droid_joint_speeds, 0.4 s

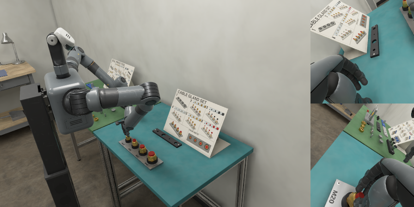R joints 86 33 -124 114 13 -14 67, 338 92 73, 0 0 -100, 1 100 0, 10, tips 16 32 124, 25 59 125, 6 59 125, -14 42 56. L joints 75 91 -121 106 -14 15 85, 482 299 114, 0 0 -100, -64 77 0, 25, tips 17 -26 124, 25 -68 125, 6 -68 124, -13 -40 66. Torso joints 803. Base. Camera -4 -1247 959, 34 82 -45, 90 -43 -9

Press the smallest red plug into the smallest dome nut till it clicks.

[0.09, 0.27, 0.01, 0.27, 0.03, -0.12, 0.07, 0.78, 0.000, -0.012, 0.000, 0.003, 0.015, 0.000, 0.000, 0.014, 0.000, 0.000, -0.001, 0.017, 0.01, 0.00, -0.01, 0.01, -0.01, -0.01, 0.01, 0.73, 0.000, 0.000, 0.000, 0.000, 0.000, 0.000, 0.000, 0.000, 0.000, 0.000, 0.000, 0.000, 0.000, 0.000, 0.000, 0.000]
